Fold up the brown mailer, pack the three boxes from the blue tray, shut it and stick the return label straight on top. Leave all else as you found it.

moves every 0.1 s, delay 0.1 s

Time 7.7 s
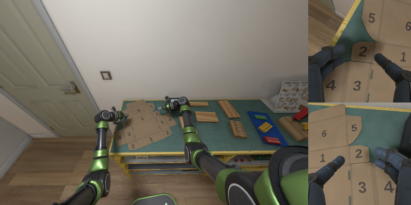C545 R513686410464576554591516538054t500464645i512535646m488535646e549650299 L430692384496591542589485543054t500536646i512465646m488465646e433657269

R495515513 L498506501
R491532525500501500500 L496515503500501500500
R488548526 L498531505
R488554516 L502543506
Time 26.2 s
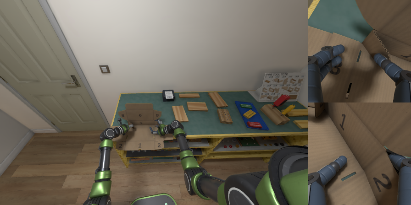C545 R493708382434538565546452574056t500468645i512535647m488549645e546662275 L441701374496576565596485523052t500535645i512465646m488467646e438665248

Ri500494499 L494496491496503499500m500495502
Ri500495499 L487482481492503498500t500502500m500490502
Rt500498500i500496499m500490501 L481469475491504497500
Rt500497500i500497500 L471469467489507496500m500496500
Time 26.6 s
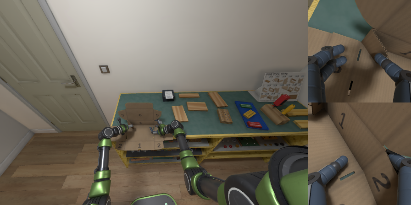C545 R493708382434538565546452574053t500470645i512534646m488547645e546662275 L439698371499578562597485521054t500537646i512465646m488468646e437664248

Rt500496500i500498500m500491501 L460479459488510494500
L452490454487513492500t500499499
Rt500496501 L450496453487514491500
Rt500497501 L462498465490511493500t500499500
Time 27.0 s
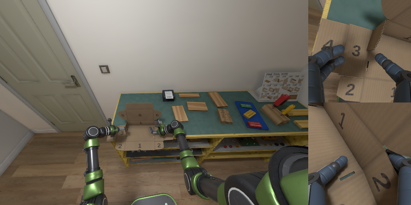C545 R493708382434538565546452574054t500469644i512534646m488547645e546662275 L427692359510585552597481512055t500537645i512465646m488465646e434664248

Rt500498500i500497500m500490501
L491501491
hold
Rt500498501
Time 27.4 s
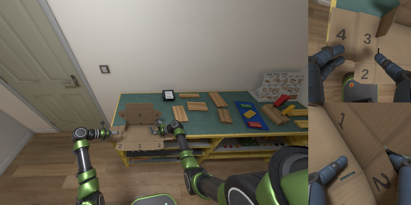C545 R493708382434538565546452574054t500469644i512534646m488547645e546662275 L420692351518587545597477506055t500536646i512465646m488465646e431664250

Ri500496500
hold
L499500501
Rt500497500i500498500m500491501 L499501502
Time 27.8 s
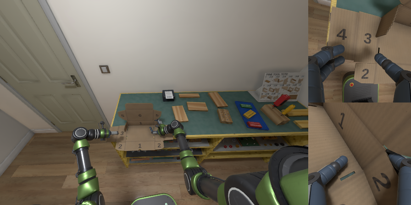C545 R493708382434538565546452575054t500469645i512534646m488547645e546662275 L420692351518588545597477506055t500536646i512465646m488465646e431664250

Rt500496500
Rm500492502 L500501502
Rt500496501
Rt500497501
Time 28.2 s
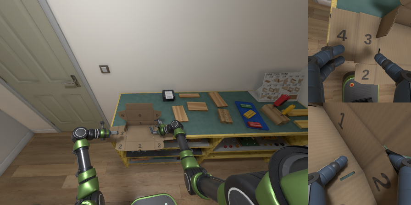C545 R493708382434538565546452575055t500469644i512534646m488547645e546662275 L420692352518588545597477506055t500536646i512465646m488465646e431664250

Rt500499501i500496500m500489501
Rm500488501
Rt500499500 L503506492499502499500
Rt500498500 L509518476498506496500
Rt500497500i500497500m500491501 L515529461497509493500
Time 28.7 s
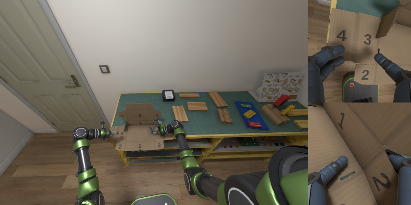C545 R493708382434538565546452575054t500469645i512534646m488547645e546662275 L420692352518588544597477506055t500536646i512465646m488465646e431664250

Ri500498500 L518537454496511491500
L516541459497510490500
L510544473498508490500
L508543486499506491500
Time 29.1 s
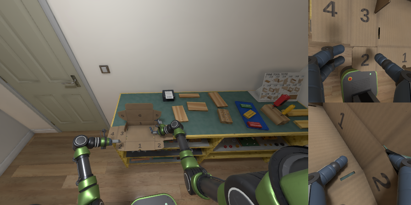C545 R493708382434538565546452575054t500469644i512534647m488547645e546662275 L425702339530587539595469497055t500536646i512465646m488465646e434665243

L510536496499504493500
L515523500
Ri500497500 L520507501500501498500
L523492501500500500500
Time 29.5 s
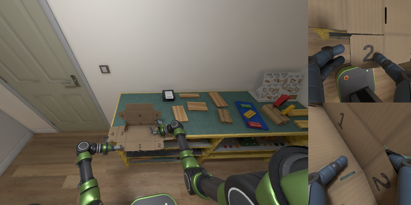C545 R493708382434538565546452575054t500469644i512534647m488547645e546662275 L429714335540584536592460492054t500536646i512465646m488465646e434665243

Rt500499501m500490502 L522475501
L523464502500499502500
L526459502500498503500
Rt500498500m500490501 L532462502500498505500
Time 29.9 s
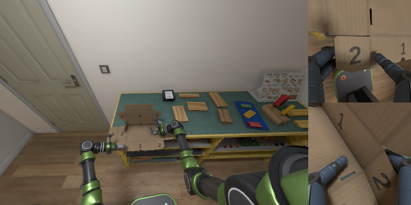C545 R493708382434538565546452575054t500469645i512534647m488548645e546662275 L436709336539585536592461492054t500536646i512464646m488465646e436666240

L540470503500497507500i500502500
Rt500497500i500498500 L545483503500497508500i500503500
Rm500491501 L546496504500496509500i500504500
L543508503500497508500
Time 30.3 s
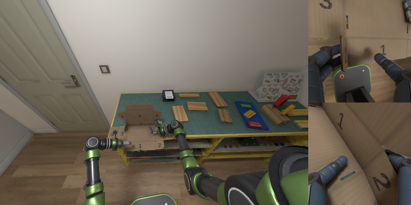C545 R493708382434538565546452575054t500469645i512534647m488547645e546662275 L447699337532587537594468495056t500536646i512463646m488464646e439666236

Rt500498500m500491501 L536515503500497507500i500501500m500503500
Rm500490501 L528520502500498506500
L520522501500498504500m500504500
Ri500497500 L515520501500499503500m500504500
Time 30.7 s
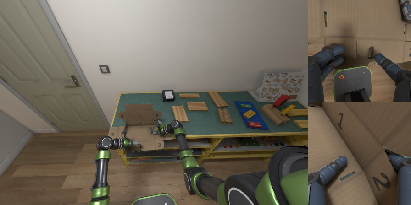C545 R493708382434538565546452575054t500468644i512534647m488547645e546662275 L459702337522590538597476499055t500536646i512466646m488463647e440666232

L510516499501499503500
L508509494504498503500
R498512496t500498501i500499500m500491502 L506501484510497505500
L505497474515496507500
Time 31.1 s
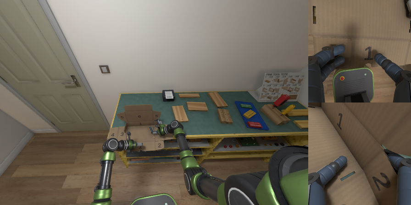C545 R493708382434538565546452574054t500468644i512533647m488547645e546662275 L463707337518590539598480500054t500536646i512466646m488465646e440666230

L502498466519494508500
L499505462521493507500
Rm500490501 L494515463522492506500m500499500
L489527470520491503500i500499500m500498500
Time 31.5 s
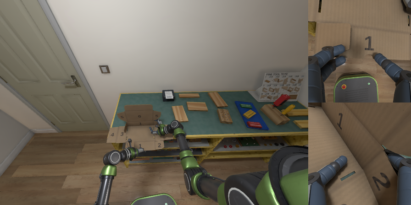C545 R493708382434538565546452575054t500469645i512533647m488548646e546662275 L464707328509583556599488503053t500536646i512466646m488467647e439664211

L483540481517491500500
Rt500497500m500491501 L480542498512492498500
L482532519507494496500
L488512532502495495500
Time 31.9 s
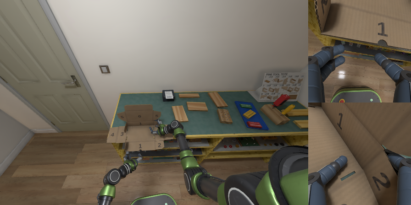C545 R493708382434538565546452575054t500469645i512533647m488547645e546662276 L460717322502570571599488509054t500536646i512465646m488466646e439659197

L495490531497494494500
L501474523492493492500
L506463517488491491500
Rt500498501i500498500m500491501 L510458520486489490500
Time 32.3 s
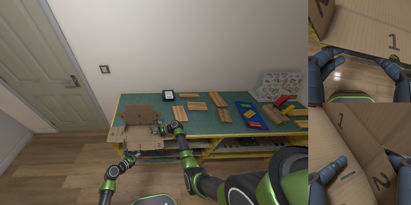C545 R493708382434538565546452575054t500468645i512533647m488547645e546662275 L457717329502571571597482516052t500534645i512465646m488465646e440661204

L514461525485489490500t500503500
L515467529486490491500t500504500
Rt500496500 L513477531489491493500t500509501
Rt500496500i500498499m500492501 L507488521493492495500t500512501
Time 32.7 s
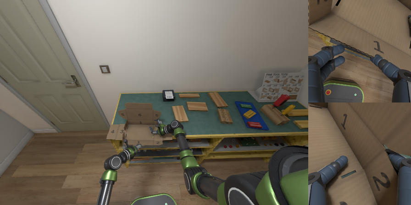C545 R493708383434538565546452575054t500469645i512535647m488547645e547662276 L461706336503580559593475529046t500528644i512465646m488465646e439664212

L497500502496493496500t500514502
Ri500498500 L483506486500494497500t500511501
Rt500498500i500497500m500491501 L467510478501494497500t500509501
Rt500499500m500490501 L453510480502494497500
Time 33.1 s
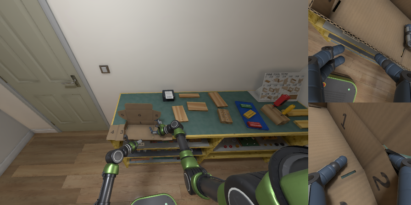C545 R493708382434538565546452575055t500468645i512534646m488547645e546662275 L460704338503584555589473537056t500538646i512465646m488465646e439664215

Ri500496500 L442508485501494497500t500502500
L436505491t500499500
Ri500497500m500491501 L432503494500497499500t500498500
Rt500498501 L433502499501499503500t500497500
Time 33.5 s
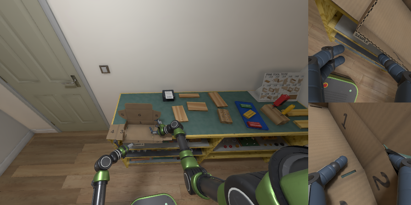C545 R493708382434538565546452575054t500469644i512534647m488546645e546662276 L444706333503583556585469542061t500543646i512465646m488465646e444663210

Rm500492501 L437502504502500509500t500496500
Rt500497501i500498500 L442502509503501516500t500496500
L446503512503502521500t500496500
Rt500496500m500493501 L456502512503502520500t500498500
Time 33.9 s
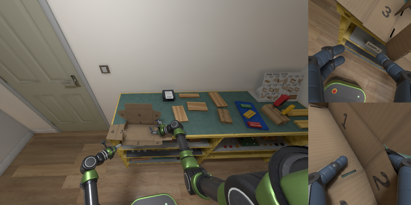C545 R493708382434538565546452575053t500469645i512534647m488546645e546662275 L424707333497581558587474541056t500538646i512465646m488465646e448664216

Ri500499500 L472502508502501514500
L486501505
Rt500496501
Rt500497501i500498500
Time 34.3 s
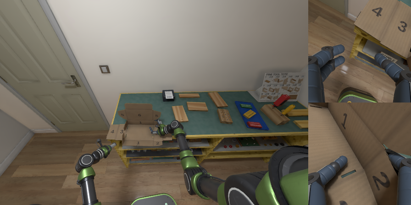C545 R493708382434538565546452575054t500469644i512534647m488546645e546662275 L412707336484578561591488539055t500537646i512465646m488465646e447665220

Ri500497500
L500502501
R499513497i500498500 L503518510503502500500
R499514497t500496501 L505535520506505499500
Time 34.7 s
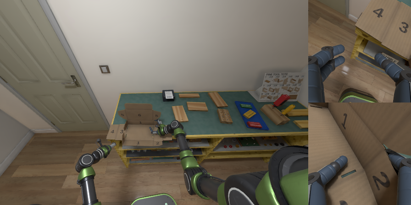C545 R493708382434538565546452575054t500469645i512534647m488546645e546662275 L412707336483578561591489539055t500537646i512465646m488465646e447665220

R498516497 L507544526507505499500
R498517497 L506540527507504499500
R499518497i500499500 L504524525
R499518497t500495501 L502507522502502498500
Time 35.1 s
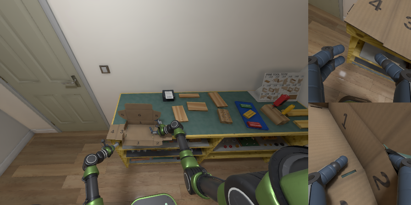C545 R493708383434538565546452575054t500469645i512534647m488547645e546662276 L414719344487573567593485534055t500537646i512465646m488465646e444666225

L500488516501503497500
R499518497 L500476511500504495500
L499472508499506491500
L499472509498507485500
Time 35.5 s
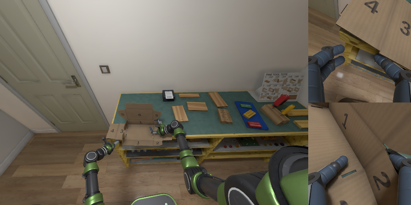C545 R493708383434537565546452575054t500470645i512536647m488547645e546662277 L415717349492573568594482530052t500534646i512465646m488465646e442666230

Rt500495501i500496500 L501477509498507481500t500503500
Rt500497500i500495499m500490501 L504483507498505478500
Rt500498500i500494499 L507489503497500477500t500504500
Ri500493499m500489501 L509493501497495477500
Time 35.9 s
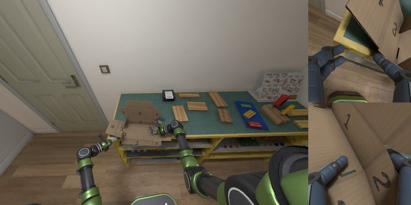C545 R493708383434537565547453575055t500470645i512537647m488548645e547662276 L416710350511574566590464524051t500533645i512465646m488465646e438666235

Rt500498501m500488502 L511496499496491477500t500505500
Ri500492500 L511498498495489478500t500506500
L512498497494488479500t500507500
L512499497492487480500t500508500
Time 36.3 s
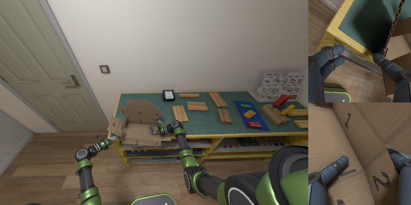C545 R493708383434538565546453575054t500471645i512537647m488548645e547662277 L419709349523573565576445534051t500533645i512465646m488465646e438666236

Rm500489501 L513499497491487481500t500507501
Rt500495500i500495499m500490501 L513499498490486481500t500507501
Ri500495500 L513499498489486482500
Rt500494501i500496500m500492502 L513499498488486482500
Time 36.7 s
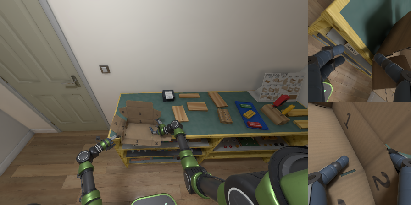C545 R493708383434538565547452574053t500472644i512536646m488547645e547662276 L423708348530573561557435550054t500536645i512465646m488465646e440666233

L512500499488486484500t500506501
L512500500487485485500
L512501501486484486500
Rm500490501 L511501502486484486500
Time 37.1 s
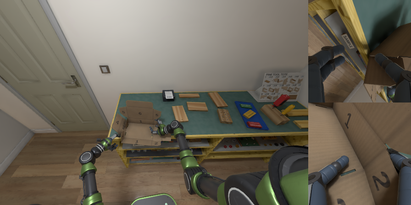C545 R493708383434537566547452574054t500472645i512536647m488549645e547662276 L426708347534575557537434566055t500537646i512465646m488465646e442666230

L511502503486484486500
L511502502487484486500t500504500
Rt500493501 L512502501489484486500t500500499
Rm500491501 L512502498492483485500t500496499
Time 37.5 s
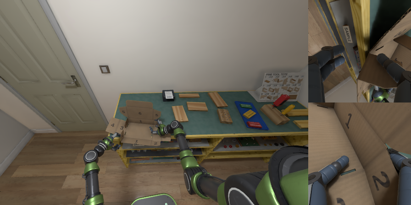C545 R493708383434537566547452574053t500472645i512536647m488548645e546662276 L429709347536578551514441580059t500541646i512465646m488465646e442666227

Ri500497500 L512502496496482485500
L511502495498482484500t500497500
L510499495498484484500
L509494497497487485500
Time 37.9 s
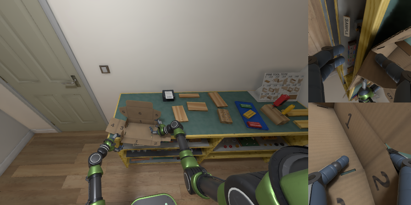C545 R493708383434537565547452574053t500472645i512536647m488547645e546662276 L433709346539574554488445583055t500537645i512465646m488465646e444665222

L506486502494494487500
Rt500492501 L503479507491502489500
L500475518493508490500
L498476527495511492500
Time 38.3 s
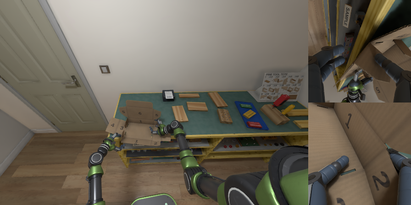C545 R493708383434537566547452574053t500472645i512536647m488547645e546662276 L435704346546572552476453585055t500537645i512465646m488465646e444665221

L498482531499511495500
L498488530500510498500
L499493522501507500500m500503500
L500497514m500505500
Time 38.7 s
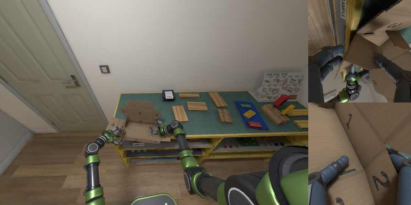C545 R493708383434537566547452574053t500471645i512536647m488548645e546662276 L435698354556570545484456589057t500537645i512465646m488461647e440666233

Rm500492502 L500499507m500506500
hold
Lm500508499
Rt500493501 Lm500509499
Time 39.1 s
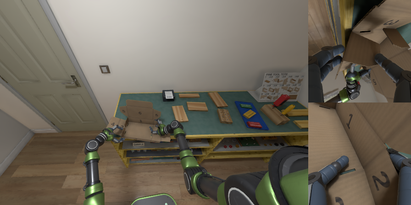C545 R493708383434537566547452574054t500471645i512536647m488549646e546662276 L435698356557570543486456589057t500537645i512465646m488461647e438666237

R498516495498503502500t500494501i500496500m500489501 L497501500501500501500
R496513496498510501500 L489502495502501502500m500509499
R494510497499516500500t500495501 L482503491503502503500m500509499
R493507498498520499500t500494501 L477504488505504505500
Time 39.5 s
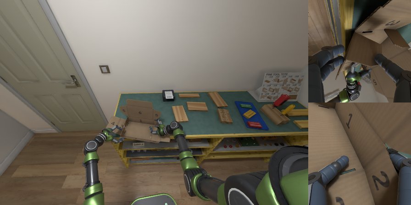C545 R492708383438538569551452571053t500472644i512536647m488547645e546662274 L433698355556570544487455588055t500537645i512465646m488465646e438666237

R492504498497520496500m500492501 L475505487507506508500m500505500
R492503498493518493500t500493501m500494501 L475506488510508512500m500501500
R493501498490516490500 L475507488512510514500m500496501
R494500498488515488500i500498500 L475508488514511516500m500494500
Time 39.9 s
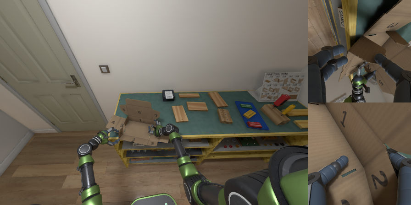C545 R491708383456544578561451562051t500470645i512535647m488542646e545664267 L425699351553571546498447585052t500537645i512465646m488471646e438666235

R496500499488514487500m500498500 L476507489514511516500
R497502499489511488500t500494501 L478507491514511517500m500497500
R498505499491508490500 L480507494512510518500
R499509499495505493500 L482507496511510519500
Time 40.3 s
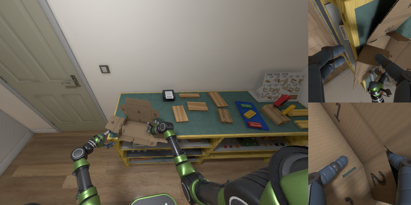C545 R490707383473559576564452560050t500469645i512535647m488540646e543663268 L418702348546573551518436575055t500537645i512465646m488465646e438666235

R500512498 L484507498510510520500
R501514498 L485507500510510520500
L485506501510510520500
R502514499 L484507501510510520500
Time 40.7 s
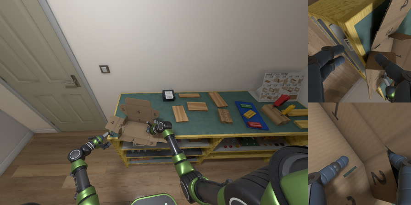C545 R489708383476561576565453559050t500471644i512536647m488540646e542663270 L412704348535575556540434564055t500537645i512465646m488465646e437666237

L485507501510510520500
L485507501510510520500
L486507502510510520500
L486507502509510520500
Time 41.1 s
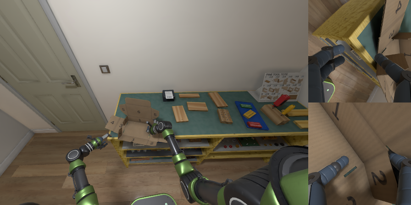C545 R489708383476561575565453559050t500472644i512537647m488541646e542663270 L407706348525575561561439551055t500537645i512465646m488465646e436666238

L488507503508510521500
L490507505507510521500
L492507506506510521500
L493508507505510521500
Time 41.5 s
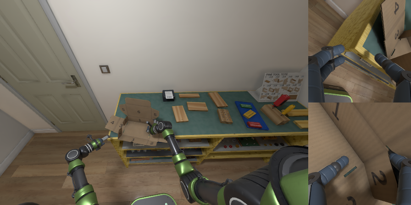C545 R489708383476561575565453559050t500472644i512537647m488541646e542663271 L403708349515574566578451538055t500537645i512465646m488465646e434666240

L493508507505510522500
L493507507505510522500
L495506506504509519500
hold
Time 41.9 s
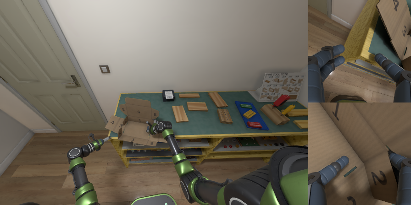C545 R489708383476561575565453559050t500472644i512537647m488541646e542663271 L400711351505572569592469526055t500537645i512465646m488465646e434665241

L499502503501503506500
hold
hold
hold
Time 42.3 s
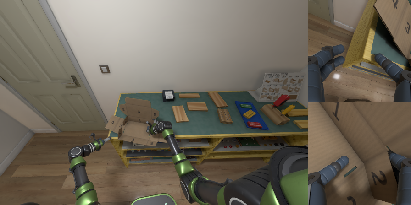C545 R489708383476561575565453559050t500472644i512537647m488541646e542663271 L399711352502571570595476522055t500537645i512465646m488465646e433665241

R503514499 L490502518500504501500
R503515499 L481503535500508502500
R502516499 L480502545500508502500
L488501543499506502500
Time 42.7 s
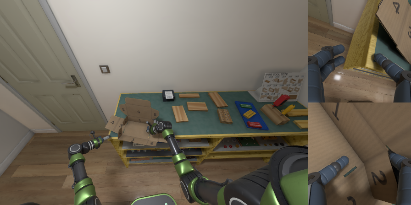C545 R489708384476561576565453559050t500472644i512537647m488541646e542663271 L396712358504571570596477517055t500537645i512465646m488465646e430664246

L498494534499505501500
L506486524498505498500
L513479514497507494500
L519476506495509489500
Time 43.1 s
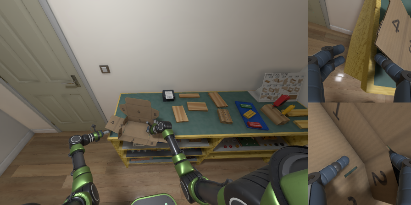C545 R489708383476561576565453559049t500472643i512538647m488541646e542663270 L395710368509572569597477511054t500536645i512465646m488465646e422661258

L522481501494507485500
L524487497492503483500
L522495495492497481500
L521499494491492481500t500502501
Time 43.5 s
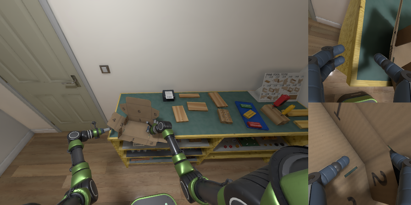C545 R489708384476561576565453559049t500473643i512539647m488541646e542663271 L402704368525574563593463507053t500535645i512465646m488465646e420659262

L519502493491489480500
L518502493490488481500
L517502493489487482500
L517503493487487483500t500503500
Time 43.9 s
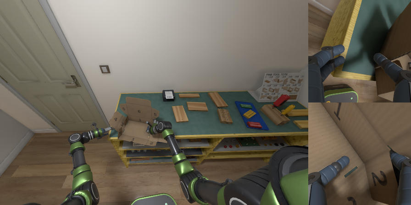C545 R489708384476561576565453559049t500473643i512539647m488541646e542663271 L408704366534574559581446521053t500535646i512465646m488465646e422660259

L517503494486486484500
L517503494485486485500
L517503494485486486500
L516503494484485487500
